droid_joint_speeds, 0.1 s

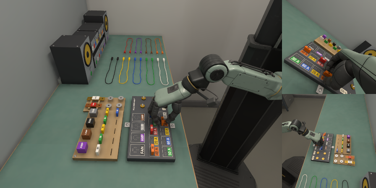R joints 66 -14 121 -2 -67 3, 257 -370 42, 2 -4 -100, 35 -94 5, 21, tips 19 35 149, 31 75 150, 8 76 150, -13 49 76. Torso joints 754. Base. Camera 692 -286 525, -72 -29 -63, -39 92 2

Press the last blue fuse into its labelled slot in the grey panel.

[0.05, 0.11, 0.22, 0.04, -0.33, -0.06, 0.80, -0.001, 0.010, 0.003, 0.000, 0.000, 0.000, 0.000, 0.000, 0.000, 0.000, 0.000, 0.000, 0.000, 0.000, 0.000, 0.00]
